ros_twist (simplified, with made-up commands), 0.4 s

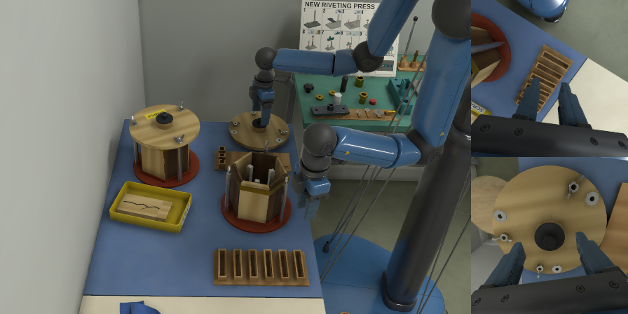R 475 -235 81, 0 0 -100, -40 92 0, 78. L 327 339 216, 0 0 -100, -45 89 0, 30. Base. Camera 448 1275 1149, 5 -76 -64, -99 -11 5

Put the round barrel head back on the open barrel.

right_twist: {linear: {x: 0.002, y: -0.001, z: -0.014}, angular: {x: 0.00, y: 0.00, z: 0.00}}
right_gripper: {position: 0.078}
left_twist: {linear: {x: 0.000, y: 0.000, z: 0.000}, angular: {x: 0.00, y: 0.00, z: 0.00}}
left_gripper: {position: 0.030}
cmd_vel: {linear: {x: 0.000, y: 0.000}, angular: {z: 0.000}}
